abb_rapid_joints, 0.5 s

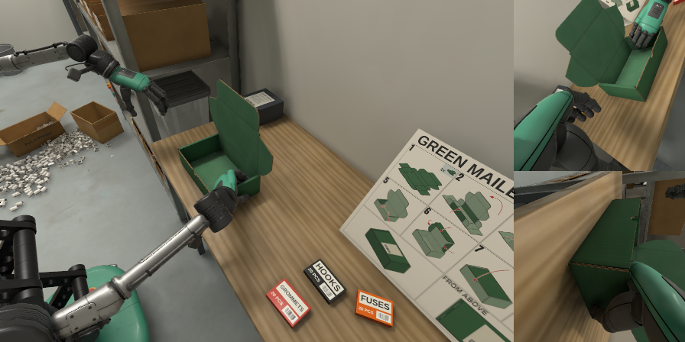R joints 38 27 -31 69 76 -43 -109, 651 -168 824, 73 0 -69, 0 100 0, 6, tips 15 41 123, 21 62 124, 4 62 125, -12 62 121, -27 62 110. L joints 40 54 -37 106 64 -57 -3, 533 191 941, 11 -7 -99, -78 61 -13, 80, tips 15 1 124, 21 -94 125, 4 -94 125, -13 -94 122, -27 -95 107. Torso joints 288. Base. Camera 419 -568 1394, 39 58 -72, 83 -56 1
T_ROB_R: MoveAbsJ [37.8,27.4,-31.5,68.7,76.5,-43.1,-108.7], vmax, fine, tool0;
T_ROB_R: g_MoveTo 6.0;
T_ROB_R: Set_thumb [15.4,40.9,123.1];
T_ROB_R: Set_index [21.0,61.7,124.5];
T_ROB_R: Set_middle [4.4,62.0,124.6];
T_ROB_R: Set_ring [-12.4,61.9,121.4];
T_ROB_R: Set_little [-27.4,61.6,109.5];
T_ROB_L: MoveAbsJ [39.9,53.6,-36.9,106.2,64.5,-57.2,-3.1], vmax, fine, tool0;
T_ROB_L: g_MoveTo 80.5;
T_ROB_L: Set_thumb [15.2,1.1,123.8];
T_ROB_L: Set_index [21.3,-94.4,124.8];
T_ROB_L: Set_middle [3.7,-94.4,125.1];
T_ROB_L: Set_ring [-12.8,-94.5,121.8];
T_ROB_L: Set_little [-27.3,-95.3,106.9];
Set_torso [288.0];
Set_base [0.0,0.0,0.0];

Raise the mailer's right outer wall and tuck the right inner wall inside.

T_ROB_R: MoveAbsJ [38.9,26.1,-31.3,65.8,77.1,-42.5,-111.0], vmax, fine, tool0;
T_ROB_R: g_MoveTo 0.0;
T_ROB_R: Set_thumb [15.9,48.0,120.7];
T_ROB_R: Set_index [20.8,59.2,123.9];
T_ROB_R: Set_middle [4.4,60.6,124.5];
T_ROB_R: Set_ring [-12.3,60.5,121.3];
T_ROB_R: Set_little [-27.5,60.9,109.4];
T_ROB_L: MoveAbsJ [39.2,54.4,-36.2,106.9,62.9,-56.9,0.0], vmax, fine, tool0;
T_ROB_L: g_MoveTo 80.6;
T_ROB_L: Set_thumb [15.3,1.1,123.8];
T_ROB_L: Set_index [21.3,-94.4,124.9];
T_ROB_L: Set_middle [3.6,-94.2,125.1];
T_ROB_L: Set_ring [-12.7,-94.1,121.7];
T_ROB_L: Set_little [-27.2,-94.9,106.9];
